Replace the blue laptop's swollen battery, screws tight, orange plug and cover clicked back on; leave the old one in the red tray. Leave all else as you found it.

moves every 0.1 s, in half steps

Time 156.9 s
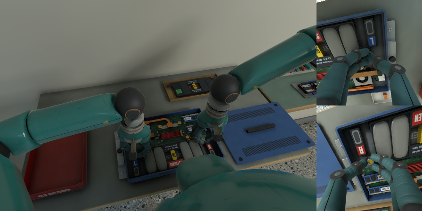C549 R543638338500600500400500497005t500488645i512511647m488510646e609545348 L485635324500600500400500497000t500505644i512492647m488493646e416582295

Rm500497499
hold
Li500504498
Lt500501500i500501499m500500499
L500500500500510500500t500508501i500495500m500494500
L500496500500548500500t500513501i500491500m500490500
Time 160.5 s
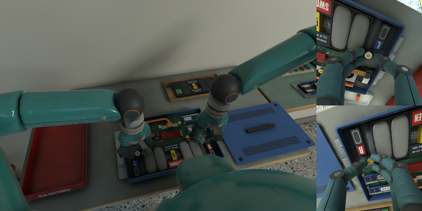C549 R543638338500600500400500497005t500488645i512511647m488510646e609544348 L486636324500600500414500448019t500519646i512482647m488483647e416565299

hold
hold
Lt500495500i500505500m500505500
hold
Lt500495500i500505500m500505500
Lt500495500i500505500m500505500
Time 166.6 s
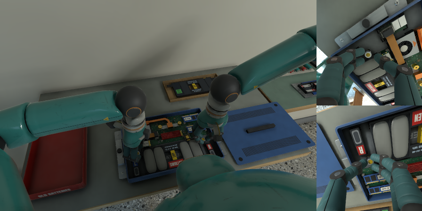C549 R543638338500600500400500497005t500488645i512511647m488510646e609544348 L486635324500600500544500590019t500519645i512482647m488483647e416576297

L502500499500610500500
L500500498500608500500
L500502498498608500500
L500500498498608500500
L500500498500608500500
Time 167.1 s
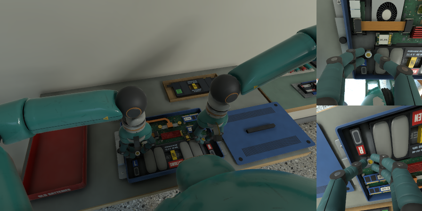C549 R543638338500600500400500497005t500488645i512511647m488510646e609544348 L487635324500600500600500509019t500519645i512482647m488483647e416572298

L499500498500608500500
L499500498500608500500
L498500500500608500500
L498500500500608500500
L498500500500608500500e500482502
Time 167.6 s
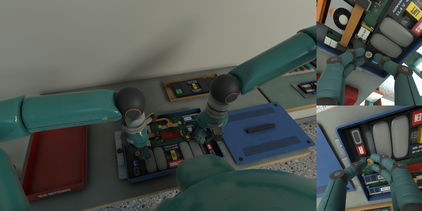C549 R543638338500600500400500497005t500488645i512511647m488510646e609544348 L486635323500600501560500420019t500519645i512482647m488483647e416570298

L498500500498608500500
L498504500498608500500
L498510500500600500500
L500508500500564500500
hold
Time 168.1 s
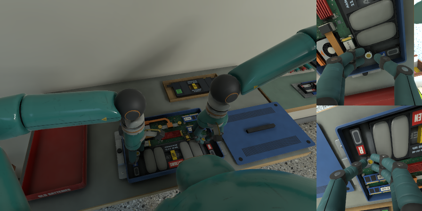C549 R543638338500600500400500497005t500488645i512511647m488510646e609545348 L486636323500600500485500401019t500519645i512482647m488483647e416568298

hold
L500500500500500500500
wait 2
Lt500495500i500506500m500505500
hold
Lt500495500i500506500m500505500
Lt500495500i500506500m500505500
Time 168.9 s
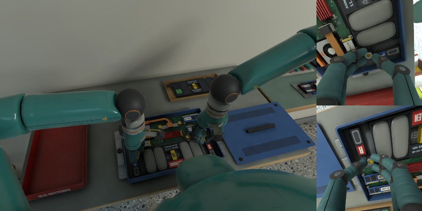C549 R543638338500600500400500497005t500488645i512511647m488510646e609545348 L486636323500600500485500401009t500514645i512488647m488487647e416568298

Lt500495500i500506500m500505500
Lt500495500i500506500m500505500
Rm500498500 Lt500501500i500506499m500505500
Lt500498499i500503498m500501499
Lt500495498i500505498m500503499
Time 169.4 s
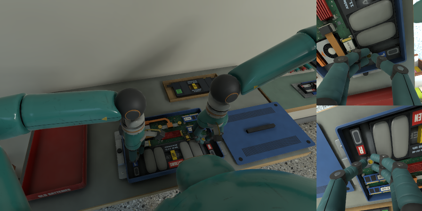C549 R543638338500600500400500497005t500488645i512511647m488510647e609545348 L486636323500600500485500401002t500512646i512493647m488492647e416567298

Lt500492497i500505497m500503498
Li500505498
hold
Lm500503499
Lt500497499i500504498
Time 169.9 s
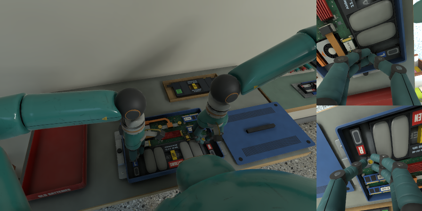C549 R543638338500600500400500497005t500488645i512511647m488510647e609545348 L486636323500600500485500401000t500506644i512495646m488493646e416567298

L499502498500474500500
L500502498500426500500
L500502500500394500500
L502502500500384500500
L502502500500382500500e502508500
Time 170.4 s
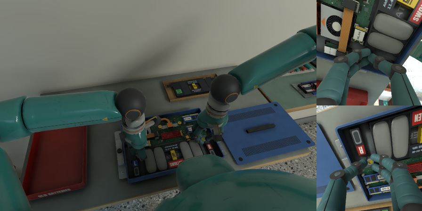C549 R543638338500600500400500497005t500488645i512511647m488510647e609545348 L486636324500600500560500420000t500506644i512494646m488493646e416570298

L502502500500382500500
L502502500500382500500
L502502500502382500500
L500502502502382500500
L500502502500384500500
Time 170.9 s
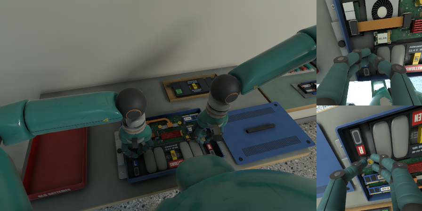C549 R543638338500600500400500497005t500488645i512511647m488510647e609544348 L486636324500600500598500518000t500506644i512494646m488493646e416573298

L500500502500384500500
L500500502500384500500e502510499
L500502502500382500500
L500500502502382500500
L500500502502382500500
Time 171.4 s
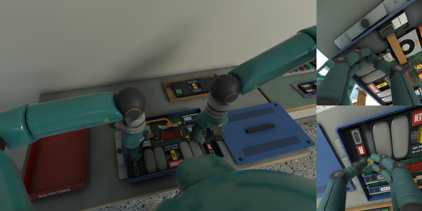C549 R543638338500600500400500497005t500488645i512511647m488510647e609544348 L486636324500600500529500596000t500506644i512494646m488493646e416577297

L500500502500384500500
L498500501500384500500
L498500501502382500500e501512496
L498500500502382500500
L498500500500384500500
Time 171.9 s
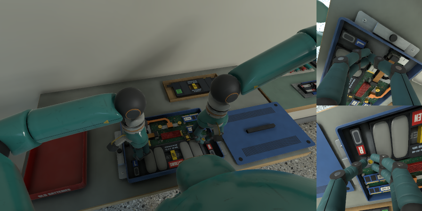C549 R543638338500600500400500497005t500488645i512511647m488510647e609544348 L486635324500600500428500569000t500506644i512494646m488493646e416581296

L500500500500410500500
L500500500500456500500
L500500502500488500500
hold
hold
Rt500502499i500498499m500498499 Lt500499499i500503499m500502499
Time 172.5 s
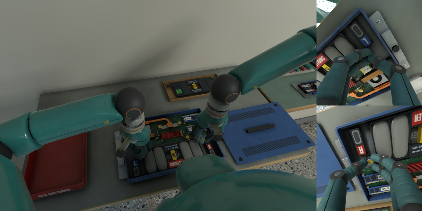C549 R543638338500600500400500497005t500488645i512511647m488510647e609544348 L486635324500600500410500544000t500506644i512494646m488493646e417583295

Rt500499500i500499500m500499500 Lt500505501i500497500m500497500
Rt500499500i500502500m500502500 Lt500511501i500490500m500491500
Rt500498500i500503500m500503500 Lt500513502i500488501m500489501
Rt500497500i500504500m500505500 Lt500510501
Rt500493500i500507500m500509500 Li500495500m500495500
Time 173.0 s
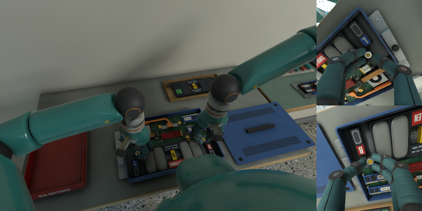C549 R543638338500600500400500497011t500485646i512514647m488512647e609544348 L486635324500600500410500545017t500518645i512484647m488484647e417583295

Rt500495500m500507500 Lt500502500
Rm500504500
Ri500501500
hold
R500496500 L500498498
R500492500 L500492500
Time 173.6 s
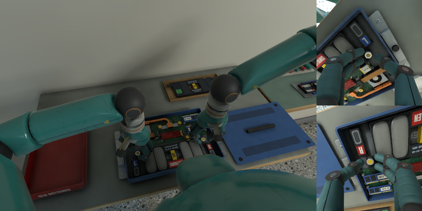C549 R543637338500600500400500497021t500480646i512519647m488519647e609544348 L486635324500600500411500545021t500520645i512482646m488481646e417583295

R500488500500524500500 L500488500500524500500
R500488498500568500500 L500488500500568500500
R499488498498600500500e500490498 L502490500500598500500
R499492498498610500500e499490498 L501492502500606500500
R498492500498612500500e498494500 L502492500500608500500
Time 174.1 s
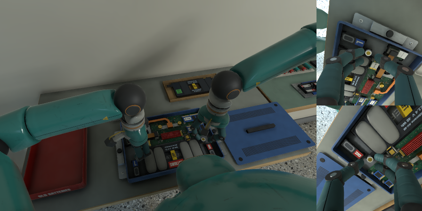C549 R543635338500600500419500558021t500480646i512519647m488519647e609542348 L486632324500600500454500589021t500520645i512482646m488481646e416579296

R498492500500610500500e500496500 L502492500500608500500
R500494500498610500500e500498500 L502492499498608500500
R498492500498610500500 L500488500500608500500
R499494498499612498500 L500492500500608500500
R498494500500612498500 L502492499500608500500
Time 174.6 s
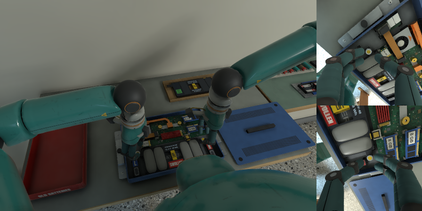C549 R543633338500600499509500600021t500480646i512519647m488519647e609542348 L486630324500600500552500585021t500520645i512482646m488481646e416575297

R498492501500612500500e499492498 L502492499500608500500e501480502
R500492502500610500500e499490496 L500492498500608500500e501480502
R500492502498612500500e499492498 L500494500500584500500
R500494500498612500500e499494498 L500498500500540500500
R500496502500586500500 L500500500500510500500
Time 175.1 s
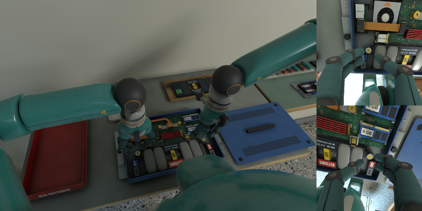C549 R542631338500600500591500541021t500480646i512519647m488519647e609540347 L487628324500600500597500524021t500520645i512482646m488481646e416571298

R500498502500542500500
hold
hold
R498498500
Lt500498500i500501500m500501500
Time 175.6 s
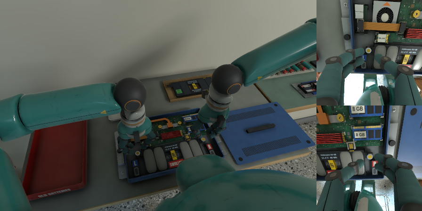C549 R542630338500600500597500524021t500480646i512519647m488519647e609540347 L487628324500600500597500523021t500520645i512482646m488481646e416571298

L500498500t500494498i500504499m500504499
L500512500500524500500t500498500i500501500m500501500
L498540500500564502500t500501500
L498546500498592501500
L499524498500602500500
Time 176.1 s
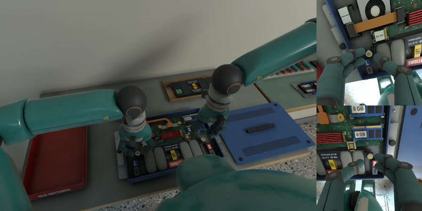C549 R542630338500600500597500524021t500480646i512519647m488519647e609540347 L486635324499600500598501483018t500518645i512483646m488483646e416574298

L499506498500604498500
L499500498500604500500
L498498500500604500500
L500498500500604500500
L498502500498604500500
